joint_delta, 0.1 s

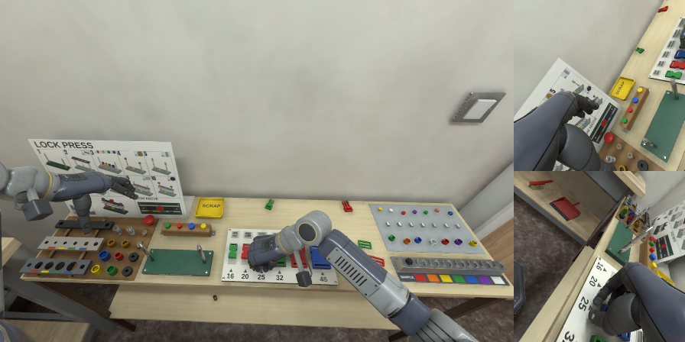R joints 41 33 -83 94 60 -71 -49, 374 2 830, 0 0 -100, -2 100 0, 0, tips 15 36 125, 16 58 126, 6 44 74, -10 40 66, -22 39 59. L joints 79 50 -45 107 71 -102 -25, 408 367 1044, 0 0 -100, -87 50 0, 96, tips 15 12 123, 21 -106 124, 4 -106 125, -13 -107 122, -28 -104 102. Torso joints 617. Base. Camera 115 5 1481, 71 3 -70, 5 -100 0

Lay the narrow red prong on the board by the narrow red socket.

R499515514516512482509521t500485500i499515500m500500500r500500499l500500500 B500500500
